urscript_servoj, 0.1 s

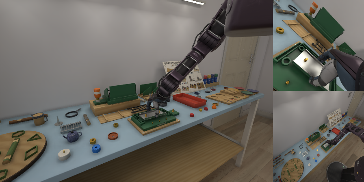R joints 45 61 -101 103 3 -58 114, 397 -297 44, 0 0 -100, 90 -44 0, 51, tips 13 9 104, 20 72 105, 5 72 105, -9 36 47, -18 35 43. Torso joints 800. Base. Camera 110 265 355, 55 -79 -29, -82 -57 -1
servoj([0.7883, 1.0567, -1.7610, 1.8024, 0.0536, -1.0056, 1.9916])
rq_move(94)
set_thumb([0.013, 0.009, 0.104])
set_index([0.020, 0.072, 0.105])
set_middle([0.005, 0.072, 0.105])
set_ring([-0.009, 0.036, 0.047])
set_little([-0.018, 0.035, 0.043])
set_torso([0.800])
set_base([0.000, 0.000, 0.0000])

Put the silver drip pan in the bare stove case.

servoj([0.7703, 1.0402, -1.7588, 1.7728, 0.0379, -0.9933, 2.0050])
rq_move(141)
set_thumb([0.013, 0.023, 0.103])
set_index([0.020, 0.065, 0.105])
set_middle([0.005, 0.064, 0.104])
set_ring([-0.009, 0.035, 0.047])
set_base([0.000, 0.000, 0.0001])
